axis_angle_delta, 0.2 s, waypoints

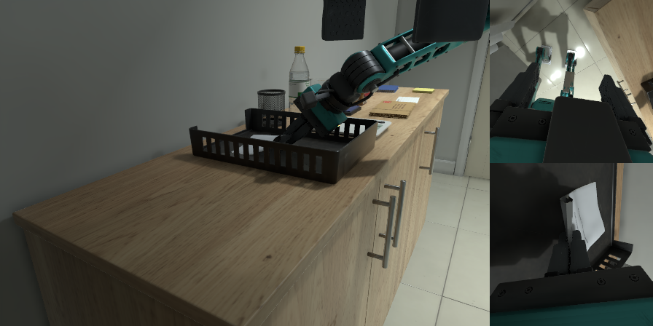R 291 -603 769, 51 -51 -70, 49 -49 72, 7. L 403 -76 993, 0 0 -100, 0 -100 0, 94. Camera 521 124 987, -17 -93 -34, -98 19 -3

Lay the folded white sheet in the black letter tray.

right position: -0.2 0.2 0.1; rotation: 0.67 0.75 0.01 1.8; gripper: 3.1
left position: 0.0 0.0 0.0
